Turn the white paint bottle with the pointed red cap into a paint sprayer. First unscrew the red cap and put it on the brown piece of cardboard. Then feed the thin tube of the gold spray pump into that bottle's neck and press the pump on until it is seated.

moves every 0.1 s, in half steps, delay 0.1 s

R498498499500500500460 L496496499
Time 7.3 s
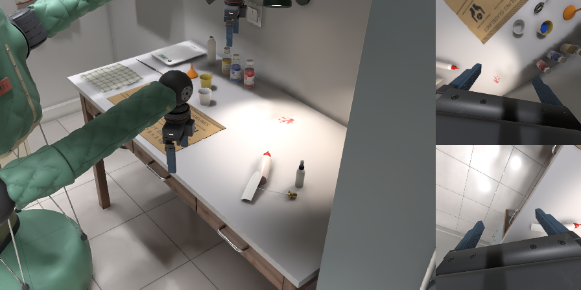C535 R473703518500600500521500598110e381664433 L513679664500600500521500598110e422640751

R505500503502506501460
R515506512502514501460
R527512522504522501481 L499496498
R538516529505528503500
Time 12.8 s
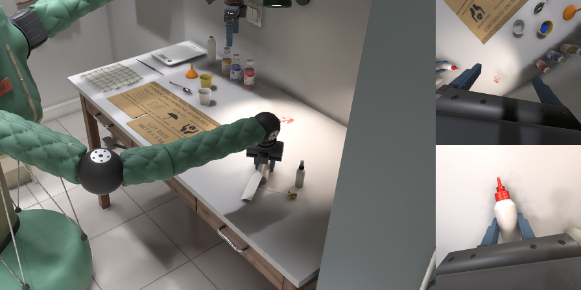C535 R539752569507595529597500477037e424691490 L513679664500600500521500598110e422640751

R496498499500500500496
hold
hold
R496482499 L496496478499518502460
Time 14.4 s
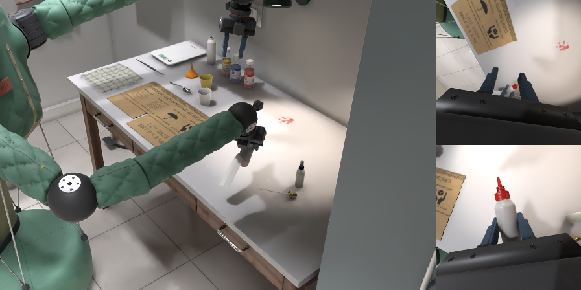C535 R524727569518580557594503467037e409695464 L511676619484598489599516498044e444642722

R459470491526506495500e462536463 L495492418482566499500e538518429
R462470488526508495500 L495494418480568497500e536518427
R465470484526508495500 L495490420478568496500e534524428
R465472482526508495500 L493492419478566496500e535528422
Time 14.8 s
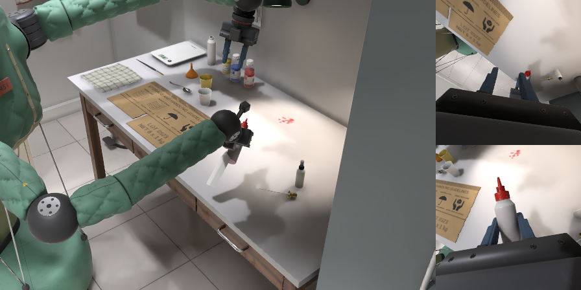C535 R515721567524567570592506462037e399701453 L511675601479597485584511447044e450645709

R466474481524508494500 L494492422478564496500e534526420
R468474479526508495500 L494494422476566496500e529524421
R469474475526506495500 L495494420474566495500
R472476474524506496500 L494490422475564493500
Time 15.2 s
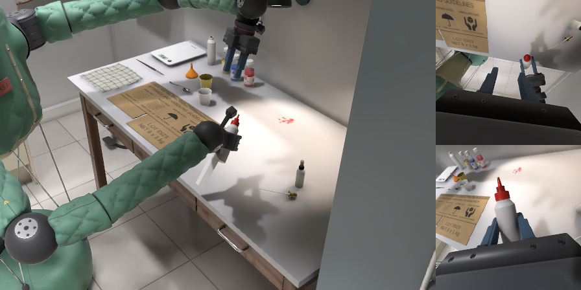C535 R509716563531553579590509458037e390707447 L510674586473595482553499415044e455648698

R473476470526508497500 L494492422473566493500
R473476470526508495500 L494492422473564493500e519524414
R473476470524508494500 L493496424473562493500e517522413
R476476467524508494500 L491500427473558491500e513526421
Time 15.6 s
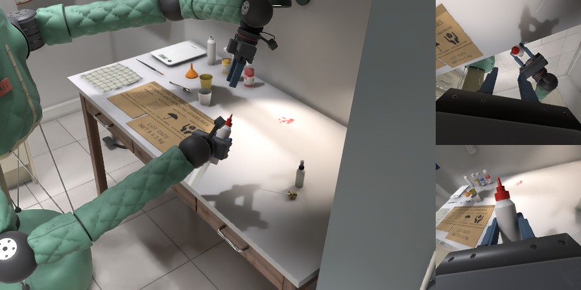C535 R503711555538534586588515455037e376717439 L509673566467592477500476403044e460654679

R477478469524506494500 L488512437475548491500e513532429
R478480473524506496500 L483532448481536495500e508540446
R481480478519506497500 L478544459488522497500
R486486484515506498500 L478544475494510498500
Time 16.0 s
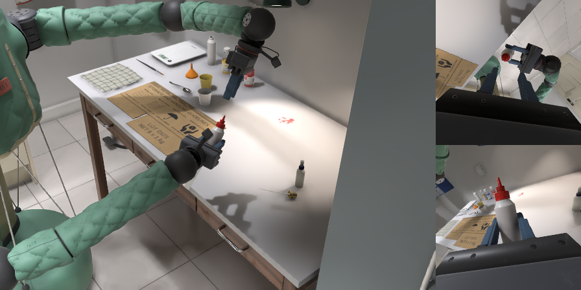C535 R498707548543517588586520454037e367725437 L506678552463589475468462413044e461661670

R489488489511504497500 L481532487496504499500
L488518497
R498496501
hold
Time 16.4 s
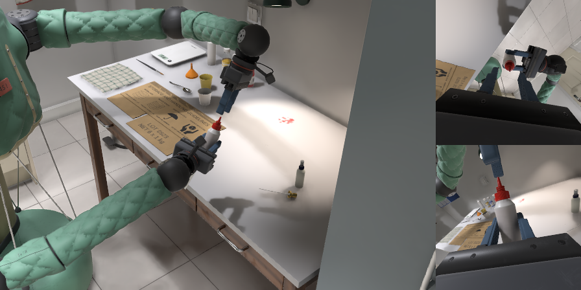C535 R496706546546510588585522453037e364728437 L503685549463589474464460415044e461664670

hold
R498496501
hold
hold
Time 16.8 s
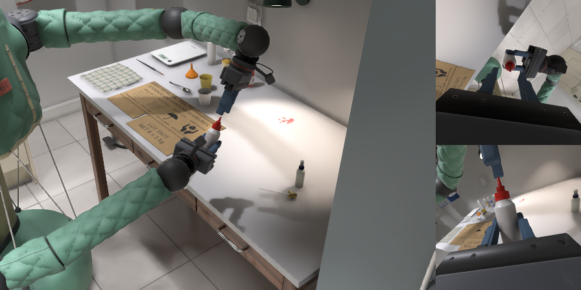C535 R496706545546510588585522453037e364728437 L503685549463589474465460415044e461664670

L498496501
hold
hold
R498498506 L497496503
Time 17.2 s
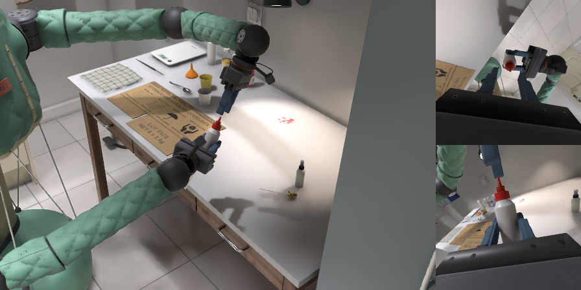C535 R496706545546511588586522453037e364728437 L503685549463589474465460415044e461664670

L497494505
R498496506
hold
hold
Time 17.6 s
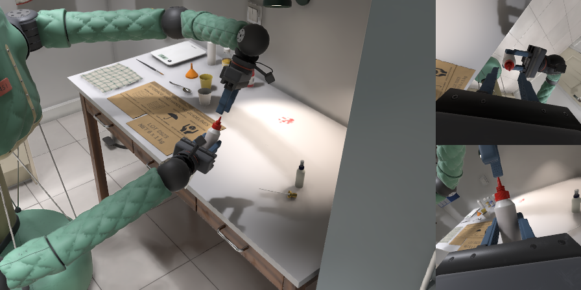C535 R497706546546511588586522453037e364728437 L503684549463589474465460415044e461664670

hold
L491514495500500500494
L486530490e503518480
L484536490
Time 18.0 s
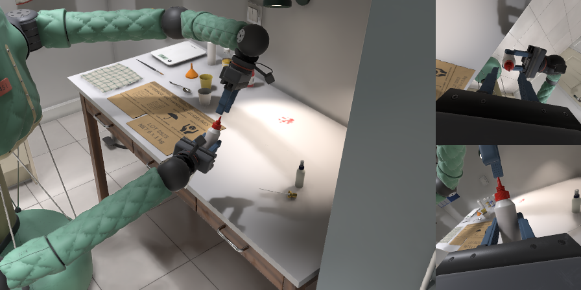C535 R496706546546511588586522453037e364728437 L502687548463589474465461415040e461666670

L484532491500500500500
L483528493
L487522494
L492510498
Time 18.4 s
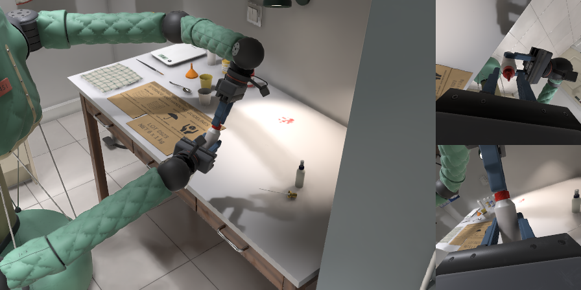C535 R497706546546511588585522453037e364728437 L499694546462589475465461415038e462669670

hold
hold
L499496502500500500484
hold
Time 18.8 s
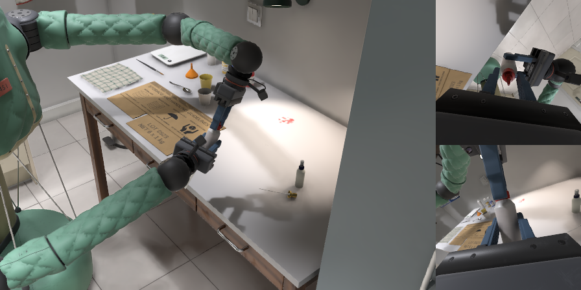C535 R496706546546511588586522453037e364728437 L499695545462589475465461415038e462670670

hold
L497498503
hold
hold
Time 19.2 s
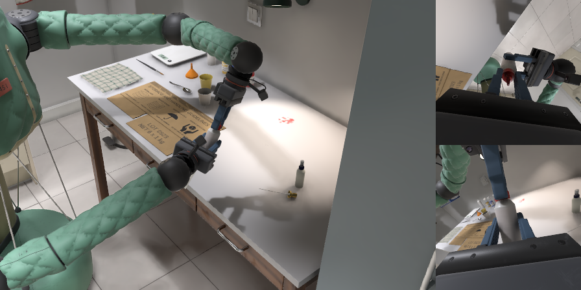C535 R496706546546511588586522453037e364728437 L499696545462589475465461415025e462670670

L497496503500500500495
hold
hold
Re510508511 L498498501511478507500e502494486
